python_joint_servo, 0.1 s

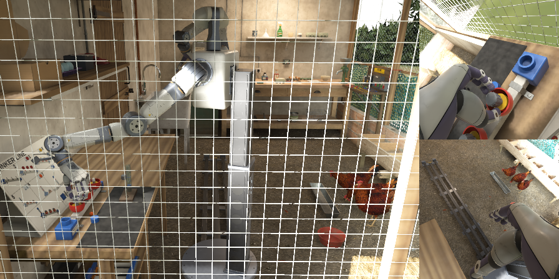R joints -17 142 51 139 -48 98 28, 300 -251 1350, 38 -8 -92, -61 -77 -18, 96, tips 15 -12 123, 21 106 124, 4 106 125, -13 107 122, -28 104 102. L joints 42 33 29 33 -28 -107 125, 402 664 951, 0 0 -100, 99 -16 0, 35, tips 15 -22 124, 23 -71 125, 6 -72 125, -10 -40 66, -22 -39 59. Torso joints 894. Base. Camera -456 1618 1571, 29 -91 -31, -95 -31 1
right.servo_j([-0.305, 2.474, 0.884, 2.428, -0.842, 1.719, 0.483])
right.gripper.move(0.096)
right.move_thumb(0.015, -0.012, 0.123)
right.move_index(0.021, 0.106, 0.124)
right.move_middle(0.004, 0.106, 0.125)
right.move_ring(-0.013, 0.107, 0.122)
right.move_little(-0.028, 0.104, 0.102)
left.servo_j([0.729, 0.572, 0.507, 0.579, -0.489, -1.863, 2.183])
left.gripper.move(0.035)
left.move_thumb(0.015, -0.022, 0.124)
left.move_index(0.023, -0.071, 0.125)
left.move_middle(0.006, -0.072, 0.125)
left.move_ring(-0.010, -0.040, 0.066)
left.move_little(-0.022, -0.039, 0.059)
torso.move(0.894)
base.move(0.000, 0.000, 0.000)

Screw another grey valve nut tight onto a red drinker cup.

right.servo_j([-0.304, 2.473, 0.884, 2.428, -0.842, 1.719, 0.483])
left.servo_j([0.727, 0.571, 0.507, 0.584, -0.488, -1.864, 2.181])
left.gripper.move(0.026)
left.move_thumb(0.015, -0.027, 0.124)
left.move_index(0.023, -0.067, 0.125)
left.move_middle(0.006, -0.067, 0.125)
left.move_ring(-0.010, -0.041, 0.066)
